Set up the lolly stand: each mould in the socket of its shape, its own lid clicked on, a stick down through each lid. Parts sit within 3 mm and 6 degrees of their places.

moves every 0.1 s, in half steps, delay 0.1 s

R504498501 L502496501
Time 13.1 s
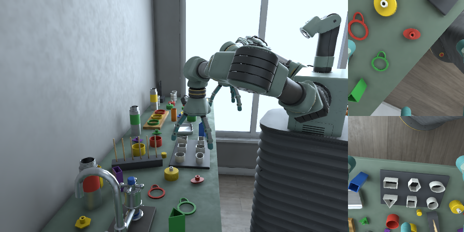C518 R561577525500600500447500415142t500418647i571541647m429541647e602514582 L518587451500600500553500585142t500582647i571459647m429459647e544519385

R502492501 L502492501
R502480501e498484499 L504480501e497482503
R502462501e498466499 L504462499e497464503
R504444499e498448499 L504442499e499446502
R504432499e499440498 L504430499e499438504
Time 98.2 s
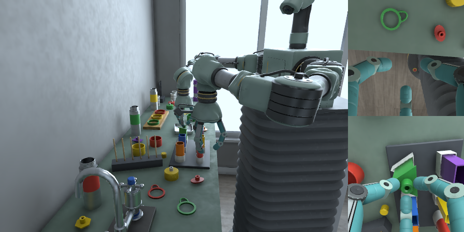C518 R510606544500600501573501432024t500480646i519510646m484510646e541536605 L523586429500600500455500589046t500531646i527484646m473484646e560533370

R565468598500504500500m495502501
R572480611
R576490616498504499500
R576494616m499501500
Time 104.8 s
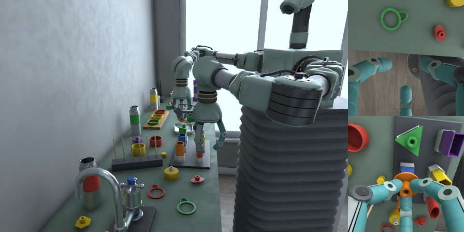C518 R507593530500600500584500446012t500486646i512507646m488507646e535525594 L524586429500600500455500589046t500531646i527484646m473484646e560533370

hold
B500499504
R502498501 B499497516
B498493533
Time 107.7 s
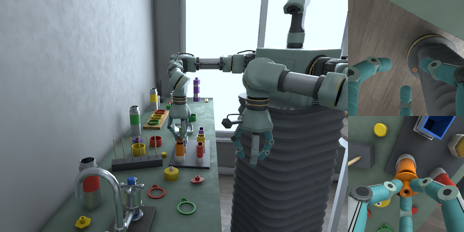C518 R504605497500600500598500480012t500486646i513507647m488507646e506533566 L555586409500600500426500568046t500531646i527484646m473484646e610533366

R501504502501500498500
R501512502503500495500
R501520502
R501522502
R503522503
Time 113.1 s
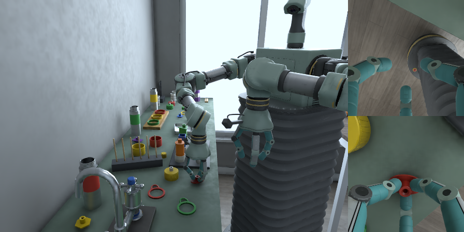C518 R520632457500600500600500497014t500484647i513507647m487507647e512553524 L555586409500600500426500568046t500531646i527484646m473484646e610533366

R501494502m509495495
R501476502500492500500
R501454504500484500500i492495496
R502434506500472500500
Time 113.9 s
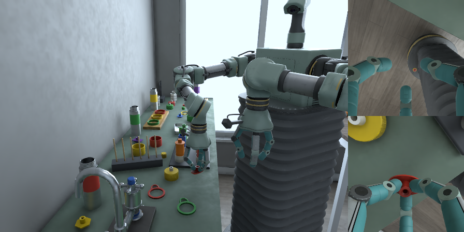C518 R520620458500600500599500516012t500485646i512507646m488507646e510543525 L555586409500600500426500568046t500531646i527484646m473484646e610533366

R509428545500456500500
R510440557500456500500
R513452567500456500500
R513466575500456500500
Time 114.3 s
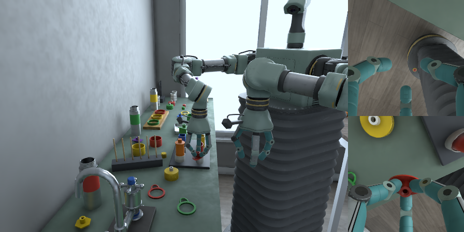C518 R521608464499600500591501541012t500485646i512507646m488507646e508533532 L555586409500600500426500568046t500531646i527484646m473484646e610533366

R514476579500456500500
R514486581500456500500
R515492583500456500500
R515496583500456500500
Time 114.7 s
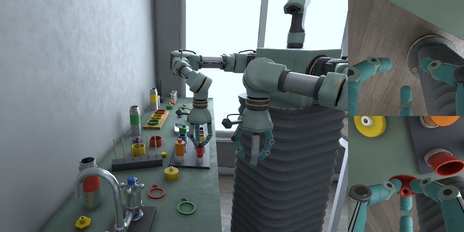C518 R523603477499600499577501563012t500485646i512507646m488507646e506528543 L555586409500600500426500568046t500531646i527484646m473484646e610533366

R514500581502456499500
R512506571502460499500m508494496
R510512557502466499500
R508512537500478500500
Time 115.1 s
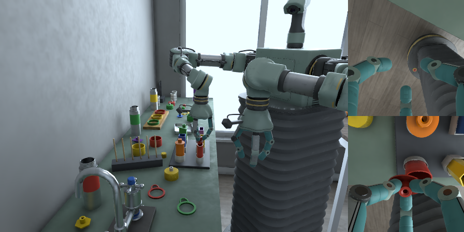C518 R525603490499600499559501581012t500485646i512507646m488507646e505526555 L555586409500600500426500568046t500531646i527484646m473484646e610533366

hold
hold
hold
hold
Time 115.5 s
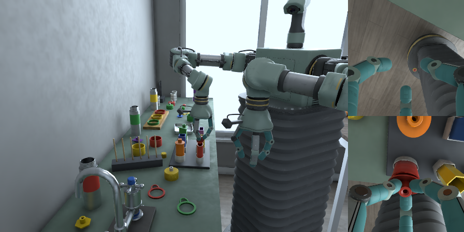C518 R526605494499600499550501586012t500485646i512507646m488507647e506526559 L555586409500600500426500568046t500531646i527484646m473484646e610533366

R501506502499498498500
R501514502
R501522504499498498500
R501522502
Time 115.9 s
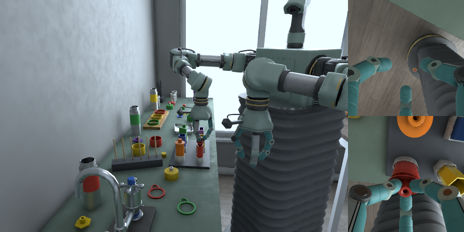C518 R526607494500600499550501587012t500485646i512507646m488507647e505527559 L555586409500600500426500568046t500531646i527484646m473484646e610533366

R502522501
R502524501i493494496m508494495
R502524501
R502528501
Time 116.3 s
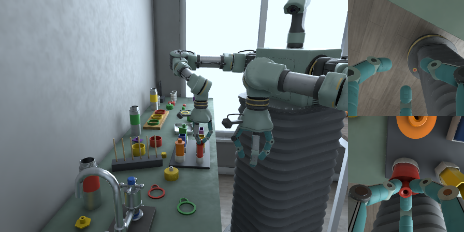C518 R526610494500600499549501587012t500485646i512507646m489507646e505529559 L555586409500600500426500568046t500531646i527484646m473484646e610533366

Ri491495496m508495496
R503526503
hold
hold
hold
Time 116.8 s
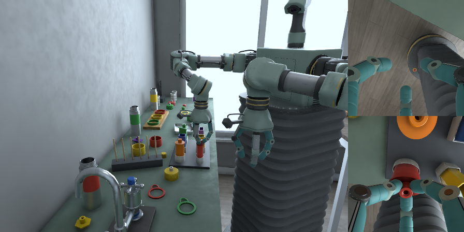C518 R526610494500600499549502587012t500486645i512508645m489507645e505530558 L555586409500600500426500568046t500531646i527484646m473484646e610533366

R503514503
R503504503t500505498i493496497m506496497
R503500503t500502499i498499499m502499499
R503498503t500499500i501500500m499500500
Rt500498500i502501500m498501500
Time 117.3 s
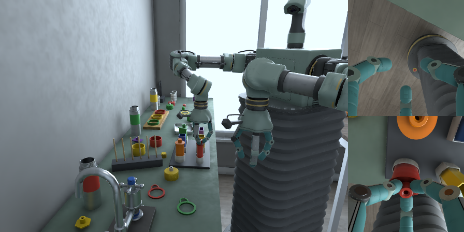C518 R526610494500600499549501587013t500485645i512508645m488508645e505530558 L555586409500600500426500568046t500531646i527484646m473484646e610533366

R503494503t500496500i503501500m497501500
R503476503t500496500i504502500m496502500
R496456507500498500500t500495500i504502500m496502500
R470450527500494500500t500493501i507503501m493504501
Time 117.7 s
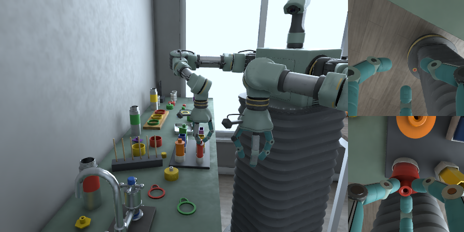C518 R526608494500600499549501587021t500481646i516510645m485509645e505529559 L555586409500600500426500568046t500531646i527484646m473484646e610533366

R439456550500490500500i506503501m494503501
R414470572500486500500t500496501m495502501
R402480581500484500500e519476590
R399490584500484500500e521482581
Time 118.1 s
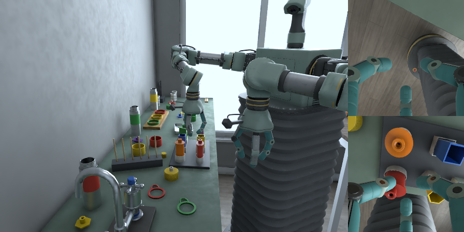C518 R516601502500600499544500590034t500475647i522513646m479512646e507523568 L555586409500600500426500568046t500531646i527484646m473484646e610533366

R397494585500484500500
R397496583500484500500
R397496583501484502500
R398496582501484502500
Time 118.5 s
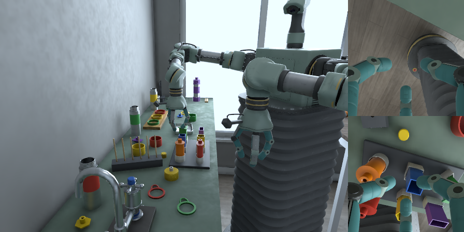C518 R498601516501600499535500593035t500475647i522513646m478512647e511521582 L555586409500600500426500568046t500531646i527484646m473484646e610533366

R399496584501484502500
R399496584502484499500
R398496582502484501500
R398496582501484502500
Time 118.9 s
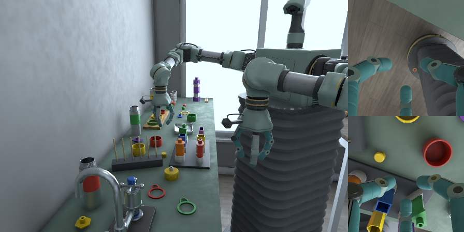C518 R481600531501600500527500596035t500475647i522513646m478512647e514521589 L555586409500600500426500568046t500531646i527484646m473484646e610533366

R398496580501484502500
R398500582500484500500
R400508582500484500500
R406528578501482502500
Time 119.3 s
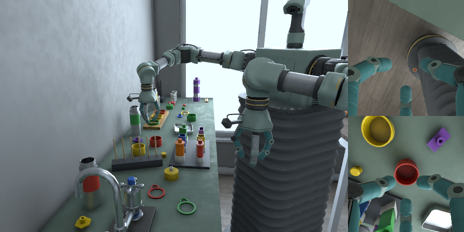C518 R463600544501600500518500598035t500475647i522513646m478512647e514522590 L555586409500600500426500568046t500531646i527484646m473484646e610533366

R414550570501482502500
R433576556502484501500
R453590538502486501500
R473586524502488501500
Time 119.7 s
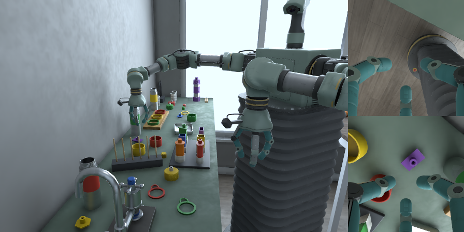C518 R449610556502600500508500600035t500475647i522513646m478512647e511529585 L555586409500600499426500568046t500531646i527484646m473484646e610533366

R489568511501490502500
R499540504
hold
hold
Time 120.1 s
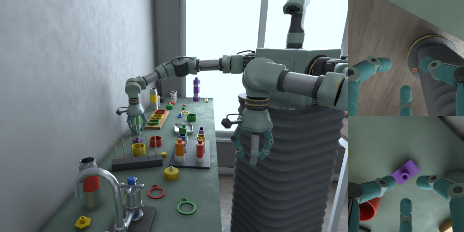C518 R446621558501600501503499600035t500475647i522513646m478512647e509538579 L555586409500600500426500568046t500531646i527484646m473484646e610533366

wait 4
R504496499
hold
hold
R503520497499500502500t500502499i498499499m503499499
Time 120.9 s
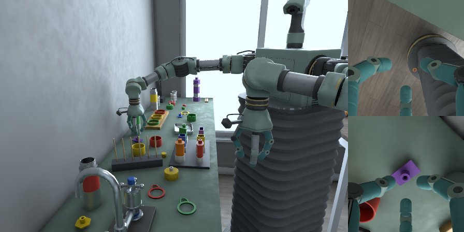C518 R446622558501600501503499600035t500475647i522513646m478512647e509539580 L555586409500600500426500568046t500531646i527484646m473484646e610533366

R503542497t500506498i494496498m507496497
R503556497499502502500t500505500i497498500m504498500
R504550499i498499501
R504532499t500502501i498499501m501499501
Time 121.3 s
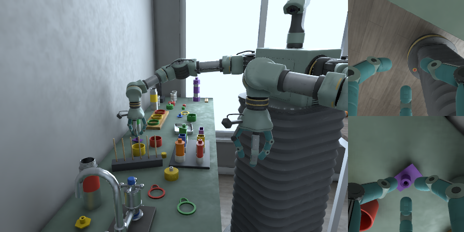C518 R446627557500600500503500600025t500479645i518511645m483510645e509542578 L555586409500600500426500568046t500531646i527484646m473484646e610533366

Rt500504501i497498501m503498501
Rt500505500i496498500m504498500
Rt500505500i496498500m504498500
Rt500506500i496497500m504497500
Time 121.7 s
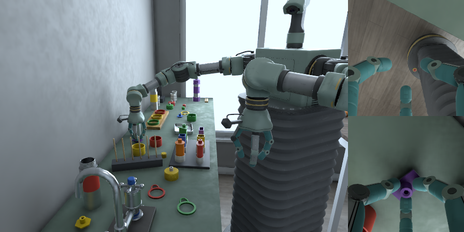C518 R446632557500600500504500600020t500483647i516509647m485509647e509545577 L555586409500600500426500568046t500531646i527484646m473484646e610533366

Rt500505500i496498500m504498500
Rt500501499i499499499m501499499
Rt500504497i494497496m506497496
R506486498t500507496i490494494m509494494
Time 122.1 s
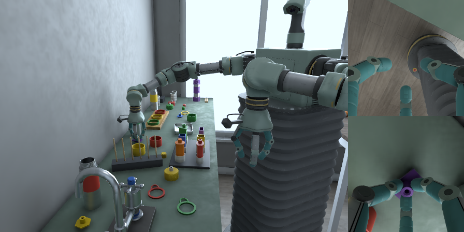C518 R446632557500600500504500600014t500486647i514508647m487508647e509545577 L555586409500600500426500568046t500531646i527484646m473484646e610533366

R509466495500504500500m509494495
R523444485500510500500
R545430469500518500500
R568424452500524500500
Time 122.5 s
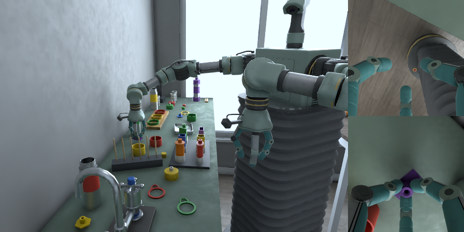C518 R447628556500600500506500600013t500486646i513508646m488507646e509542580 L554586409500600500426500568046t500531646i527484646m473484646e610533366

R583428439500528500500
R591434433502528499500e511442526
R594442428502530499500e508452514
R596444427500530500500e503456503
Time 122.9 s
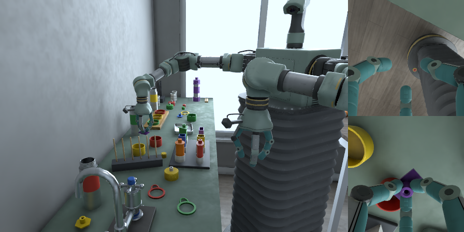C518 R459616547499600500521500598013t500486646i513508646m488507646e512531588 L555586409500600500426500568046t500531646i527484646m473484646e610533366

R596446427499530498500e505464503
R597446429499528498500
R593448430499528498500
R581454440499524498500
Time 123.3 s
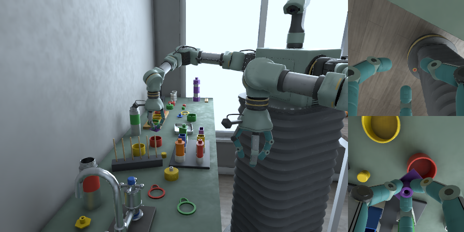C518 R475607535499600500537500593013t500486646i513508646m488507646e513524590 L555586409500600500426500568046t500531646i527484646m473484646e610533366

R566464453499520498500
R543476469500514500500
R524486483500508500500
hold
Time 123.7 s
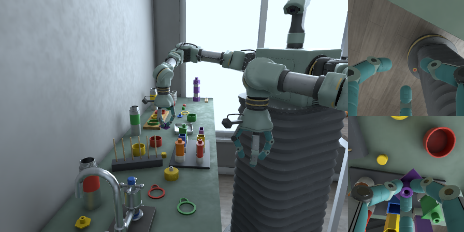C518 R486601526500600500548500588013t500486646i513508646m488507646e513521588 L555586409500600500426500568046t500531646i527484646m473484646e610533366

hold
hold
hold
B500499496
B498496484
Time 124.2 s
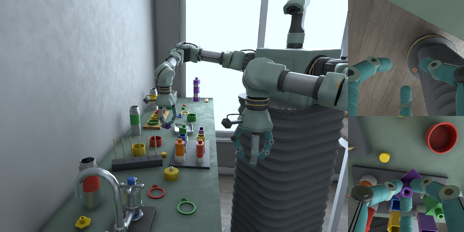C518 R487600525500600501550500587013t500486646i513508646m488507646e513520587 L555586409500600500426500568046t500531646i527484646m473484646e610533366

B496493467
B494489451
B493486439
B491485433
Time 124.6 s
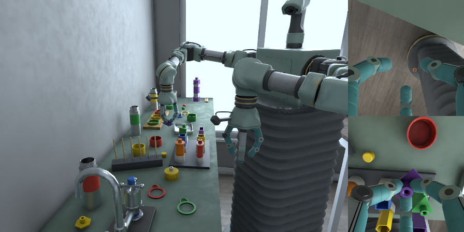C518 R490600539500600501557499582013t500486646i513508646m488507646e521520600 L547586418500600500432500574046t500531646i527484646m473484646e598533371

Rt500508496i492495496m508495496 B491485433
R504496499 B492486438
B494488447
B495491461
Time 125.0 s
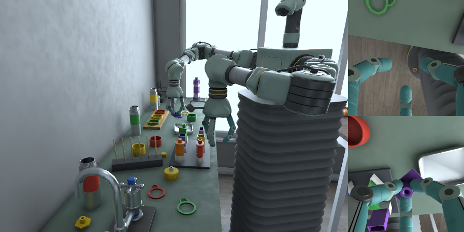C518 R500600574500600500572500570013t500487646i513508646m488507646e542520626 L532585444500600499448500585046t500531646i527484646m473484646e574533387

B497495478
hold
hold
hold
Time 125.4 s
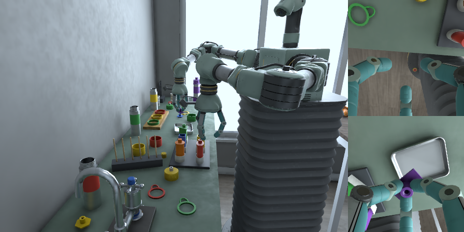C518 R506600586500600500577500564013t500487646i513508646m488507646e551520635 L528586454500600499455500589046t500531646i527484646m473484646e565533394

hold
hold
hold
R514498484500506500500
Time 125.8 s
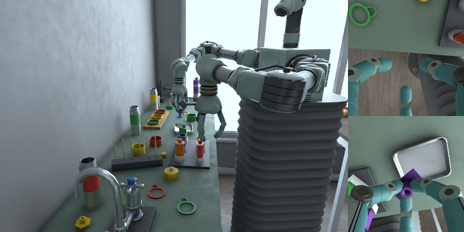C518 R505600585500600501577500564013t500487646i513508646m488507646e551520635 L528586453500600500455500589046t500531646i527484646m473484646e565533394

R526500459500512500500 L502498499
R543500430500520500500
R556502412499526498500
R565502399499532498500
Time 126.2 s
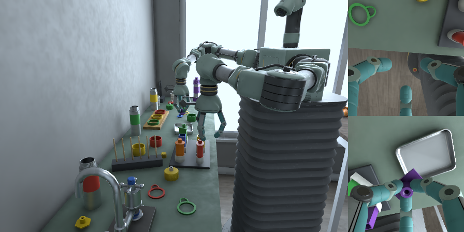C518 R509601580500600501580500560013t500487646i513508646m488507646e550521633 L528586453500600500455500589046t500531646i527484646m473484646e565533394

R570504393499534498500
R571502389499534498500
R571504391501534498500
R568506394501534498500
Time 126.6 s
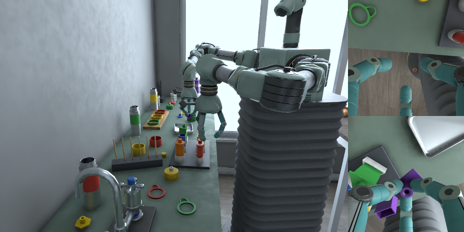C518 R519601562501600500590499544013t500487646i513508646m488507646e543522625 L528586453500600500455500589046t500531646i527484646m473484646e565533394

R564512401499532498500
R551516421499526498500
R538518444499520498500
R522512469
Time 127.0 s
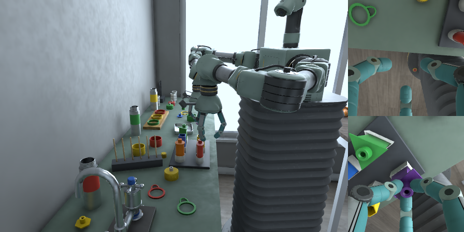C518 R530603545502600501596497526013t500487646i513508646m488507646e535526612 L528586453500600500455500589046t500531646i527484646m473484646e565533394

R511506487
hold
hold
hold
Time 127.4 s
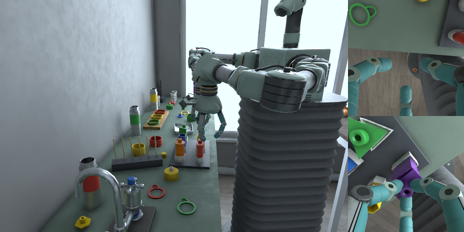C518 R532605541503600501598497522013t500487646i513508646m488507646e533528608 L528586453500600500455500589046t500531646i527484646m473484646e565533394

hold
R502498501500502500500
R501500504
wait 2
R503498503
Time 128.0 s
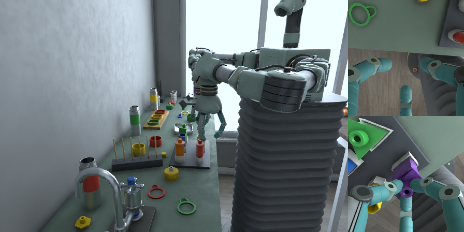C518 R532606541503600501598497521013t500487646i513508646m488507646e533529609 L528586453500600500455500589046t500531646i527484646m473484646e565533394

hold
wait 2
R502498499500502506500
R503500495499504511500
R503504495
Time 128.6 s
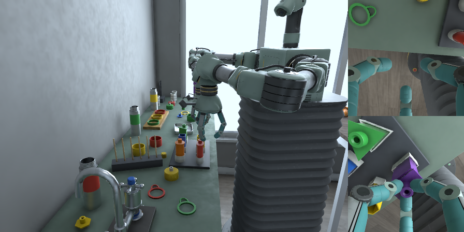C518 R532606541502600501598498520013t500487646i513508646m488507646e533529609 L528586453500600500455500589046t500531646i527484646m473484646e565533394

R503510497
R502516501
R502518501e498508492
R501522502
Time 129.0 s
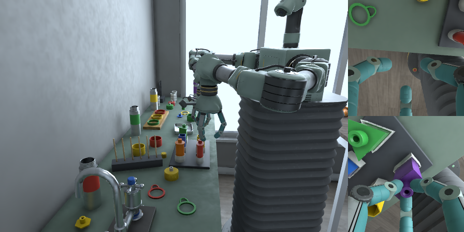C518 R532608541499600500598501519013t500487646i513508646m488507646e533530608 L528586453500600500455500589046t500531646i527484646m473484646e565533394

R502522501
R502522501
R503526503
hold
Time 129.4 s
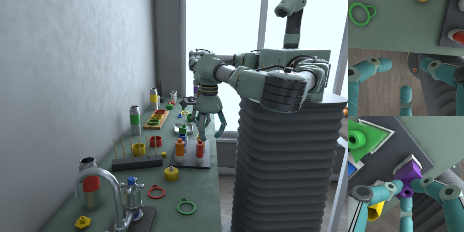C518 R532610541498600500598502519012t500487646i513508646m488507645e533531608 L528586453500600500455500589046t500531646i527484646m473484646e565533394

R502524501
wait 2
R503512503
R503502503t500505498i493496497m506496497
R503500503t500502499i498499499m502499499
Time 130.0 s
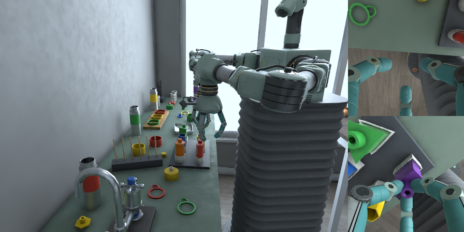C518 R532610541498600500598502519012t500487645i513508645m488508645e533531608 L528586453500600500455500589046t500531646i527484646m473484646e565533394

R502498501t500499500i501500500m499500500
Rt500498500i502501500m498501500
R504494501t500496500i503501500m497501500
R505476503t500496500i504502500m496502500
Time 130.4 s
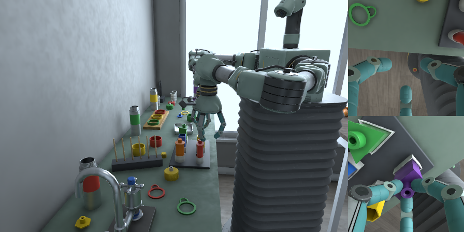C518 R532610541499600500598501519015t500486646i515509645m487509645e533531608 L528586453500600500455500589046t500531646i527484646m473484646e565533394

R502452508t500494500i504502500m496502500
R496430530500502500500t500492501i506503501m494503501
R490424559500504500500t500493501i504502501m494503501
R482438592500506500500t500495501
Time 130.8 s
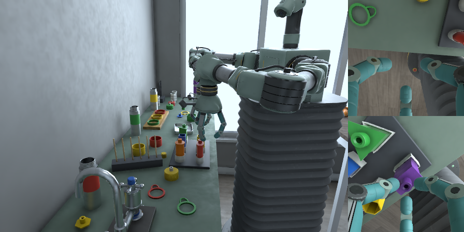C518 R532604542499600500598501519026t500479646i519511646m482511645e534526610 L528586453500600500455500589046t500531646i527484646m473484646e565533394

R478460616500506500500i502501501
R476482629500506500500
R475496634500506500500t500499500
R475502634500506500500e578500594
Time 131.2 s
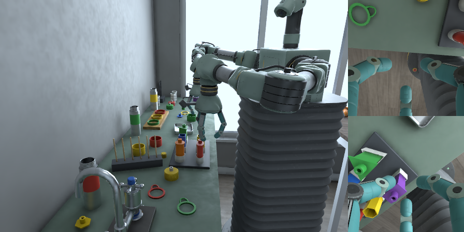C518 R528596559499600500599501515035t500475647i522513647m478513646e544521626 L528586453500600500455500589046t500531646i527484646m473484646e565533394

R475504634502506499500
R475502632502506499500
R476504631502506499500
R475502632500506500500
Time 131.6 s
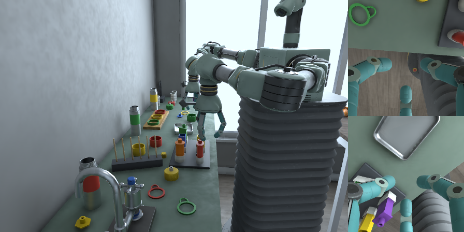C518 R524596582499600500599501512036t500474647i522513647m478513646e558521642 L528586453500600500455500589046t500531646i527484646m473484646e565533394

R475502632500506500500
R475502632500506500500
R475504632502506499500
R475504632502506499500
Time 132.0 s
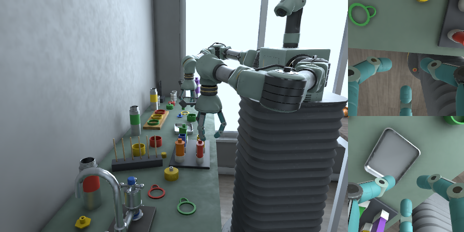C518 R519597604499600500600501508036t500474647i522513647m478513646e570524651 L528586453500600500455500589046t500531646i527484646m473484646e565533394

R476504631502506499500e535506519
R476502631502506499500e529502515
R475502632502506499500e519502509
R474506630500506500500e505504503
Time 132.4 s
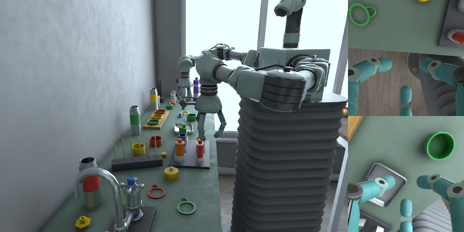C518 R515598627500600500600500505036t500474647i522513647m478513646e578525656 L528586453500600500455500589046t500531646i527484646m473484646e565533394

R475514627500506500500
R478534620502506499500
R479556610502506501500
R482578586502506501500
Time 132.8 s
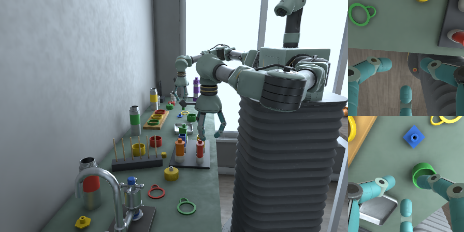C518 R510601649501600499600499501036t500474647i522513647m478513646e579527656 L528586453500600500455500589046t500531646i527484646m473484646e565533394

R488592561502506501500
R495588535
R500570516501504502500
R501540504
